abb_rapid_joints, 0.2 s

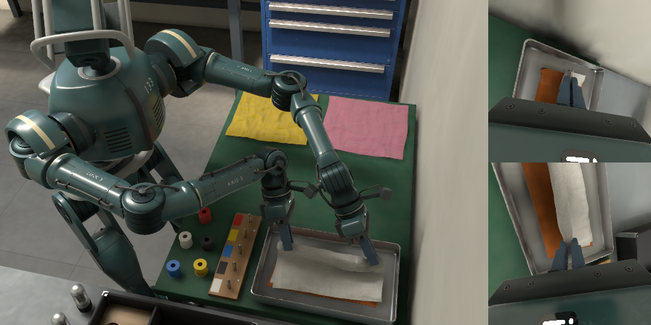R joints 87 -6 -95 68 61 -93 45, 545 54 64, 43 -25 -87, 40 -81 43, 8. L joints 84 21 -91 58 -114 51 -103, 723 137 67, 61 -11 -78, 39 -82 42, 2. Torso joints 332. Base. Camera 991 -544 1076, -49 52 -70, 76 65 -6
T_ROB_R: MoveAbsJ [87.4,-6.0,-94.6,68.0,60.7,-92.6,44.7], vmax, fine, tool0;
T_ROB_R: g_MoveTo 8.5;
T_ROB_L: MoveAbsJ [84.4,21.4,-90.6,58.0,-113.7,51.4,-102.6], vmax, fine, tool0;
T_ROB_L: g_MoveTo 2.4;
Set_torso [331.6];
Set_base [0.0,0.0,0.0];

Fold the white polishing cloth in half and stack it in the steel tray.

T_ROB_R: MoveAbsJ [86.8,-7.6,-95.7,67.0,60.7,-91.9,45.8], vmax, fine, tool0;
T_ROB_R: g_MoveTo 4.7;
T_ROB_L: MoveAbsJ [83.6,23.5,-91.0,60.2,-114.3,50.5,-102.1], vmax, fine, tool0;
T_ROB_L: g_MoveTo 0.0;
Set_torso [330.5];
Set_base [-0.1,0.2,0.0];
